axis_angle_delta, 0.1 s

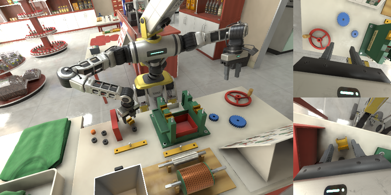R 282 -236 38, -19 -10 -98, -48 88 0, 56. L 344 327 233, 20 1 -98, 4 -100 0, 50. Base. Camera 885 -193 661, -77 10 -63, 21 97 -11

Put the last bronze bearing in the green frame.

right position: 0.0 0.0 -1.3; rotation: -0.60 -0.80 -0.02 0.4
left rotation: -0.77 0.64 0.00 0.1
base: 0.0 0.0 0.0
